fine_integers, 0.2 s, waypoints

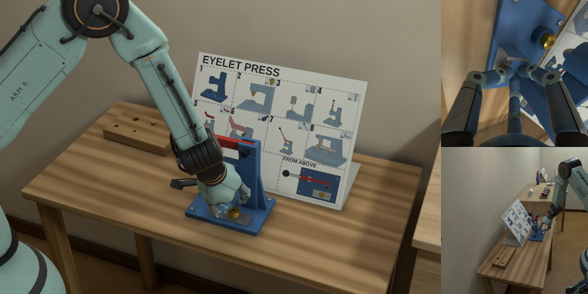R 328 -377 838, 47 -8 -88, 83 -29 47, 10, tips 0 -11 145, 12 7 147, -12 7 146. Base. Camera -668 -692 1748, 77 26 -59, 29 -96 -4
32772,-37737,83774,22204,16169,4854,981,0,-1102,14513,1211,701,14651,-1192,675,14632,0,0,0

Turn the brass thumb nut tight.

33827,-38437,82958,22264,16205,4944,2439,0,-3209,15225,1225,668,14626,-1232,678,14599,13,1,3
